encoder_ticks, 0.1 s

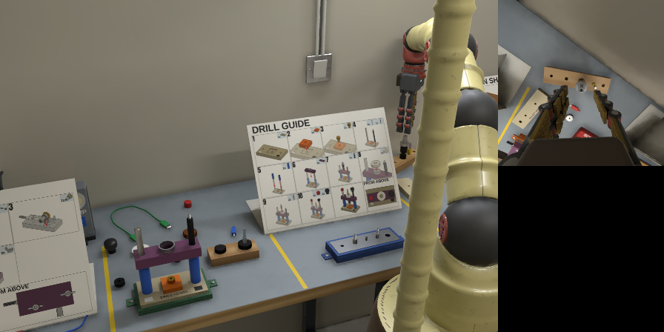R joints 31 46 12 46 0 76 -63, 710 -400 151, -1 0 -100, 54 -84 -1, 52. Torso joints 172. Base. Camera -503 656 765, 83 -33 -44, -39 -92 -3
2396,2572,2185,2567,2048,2917,1327,52,172,0,0,2048

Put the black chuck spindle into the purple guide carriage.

2396,2575,2184,2564,2048,2917,1327,52,172,0,0,2048
